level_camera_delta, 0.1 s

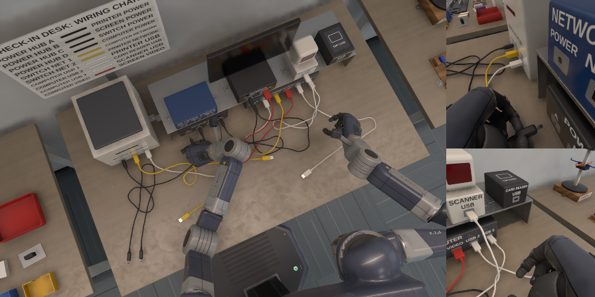R 355 1106 295, -40 88 25, 53 0 85, 13, tips 15 27 124, 15 67 125, 7 43 74, -10 40 66, -21 39 59. L -102 1221 251, -19 88 43, 90 -2 43, 1, tips 19 -35 107, 19 -58 108, 6 -45 63, -10 -43 56, -22 -42 51. Base. Camera 1996, 0 98 19, 100 0 0

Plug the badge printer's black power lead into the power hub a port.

R500500500500500500499t500500500i499500500m500500500l500500501 L498501505506502489499t503474480i506525479m500500500r500500500l501501501 B500500500
